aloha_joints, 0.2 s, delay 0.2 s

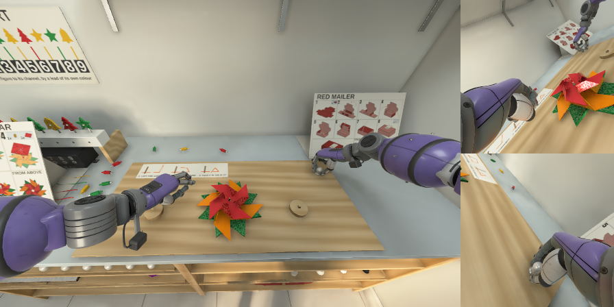R joints 104 52 -103 53 128 -38 -50, 624 -379 26, 0 0 -100, 86 52 0, 12, tips 15 32 125, 24 58 126, 6 58 126, -10 40 66. L joints 93 74 -96 136 7 -40 73, 443 154 99, 30 -16 -94, -84 43 -34, 13, tips 27 -78 96, 23 -106 124, 7 -106 126, -10 -40 66. Torso joints 422. Base. Head 0 41. Camera 174 0 512, 76 0 -65, 0 -100 0
[1.616, 1.290, -1.684, 2.380, 0.129, -0.694, 1.267, 0.13, 0.027, -0.078, 0.096, 0.023, -0.106, 0.124, 0.007, -0.106, 0.126, -0.010, -0.040, 0.066, 1.813, 0.902, -1.791, 0.923, 2.226, -0.664, -0.865, 0.12, 0.015, 0.032, 0.125, 0.024, 0.058, 0.126, 0.006, 0.058, 0.126, -0.010, 0.040, 0.066, 0.422, 0.000, 0.000, 0.000, 0.001, 0.712]

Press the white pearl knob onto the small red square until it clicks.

[1.616, 1.290, -1.684, 2.381, 0.129, -0.694, 1.267, 0.13, 0.027, -0.078, 0.096, 0.023, -0.106, 0.124, 0.007, -0.106, 0.126, -0.010, -0.040, 0.065, 1.827, 0.911, -1.796, 0.939, 2.215, -0.667, -0.850, 0.00, 0.016, 0.044, 0.121, 0.023, 0.051, 0.124, 0.006, 0.055, 0.123, -0.010, 0.040, 0.061, 0.422, 0.000, 0.000, 0.000, 0.001, 0.712]
